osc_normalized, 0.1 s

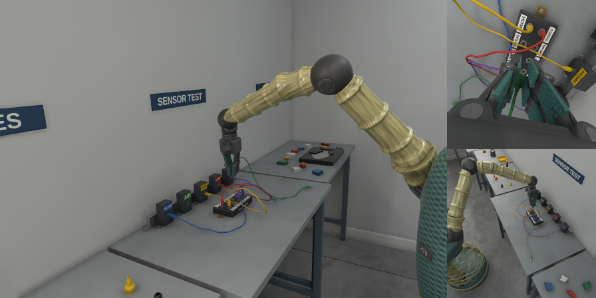R 753 -485 190, -5 -13 -99, 92 -38 1, 13. Base. Camera 666 799 590, 9 -97 -23, -100 -9 -4

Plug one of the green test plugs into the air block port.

[0.014, -0.037, -0.112, -0.073, 0.042, -0.018, 1.00, 0.000, 0.000, 0.000]
